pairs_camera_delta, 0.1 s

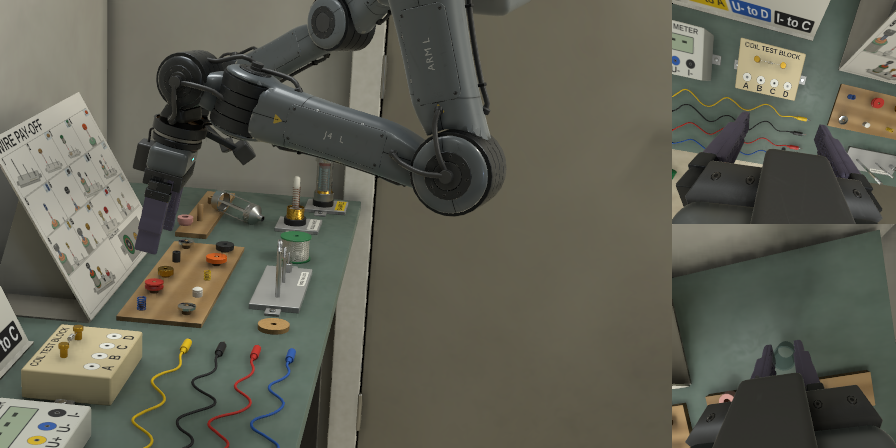R -344 -85 2238, -44 85 30, 10 -28 95, 29. L -237 9 1473, -26 92 29, 5 -28 96, 94. Base. Camera 641, 6 -96 -29

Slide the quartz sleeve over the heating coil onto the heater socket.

R: position x=+16 y=-19 z=-11 rotation rx=-1.0 ry=+4.6 rz=+0.8 grip=-10 | L: position x=+0 y=+0 z=+0
